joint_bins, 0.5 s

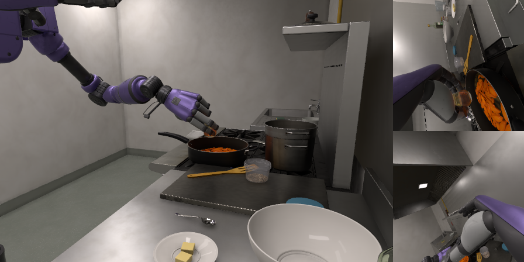R joints 32 23 -15 114 89 -50 29, 683 -42 1520, -19 96 -21, 87 27 42, 168, tips 26 -19 216, 37 182 218, 7 183 219, -22 184 213, -49 181 180. L joints 8 45 -14 109 12 -45 -30, 819 603 1083, 58 59 -57, -71 71 2, 55, tips 27 -40 218, 42 -122 219, 11 -120 219, -17 -75 98, -39 -73 89. Torso joints 738. Camera 1209 -589 1348, -35 91 -22, 94 35 -1

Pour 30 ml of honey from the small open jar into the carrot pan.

128 128 128 128 128 128 128 255 128 128 128 128 128 128 128 128 128 128 128 128 128 128 128 134 126 125 122 130 129 126 61 128 128 128 128 128 128 128 128 128 128 128 128 128 128 128 128
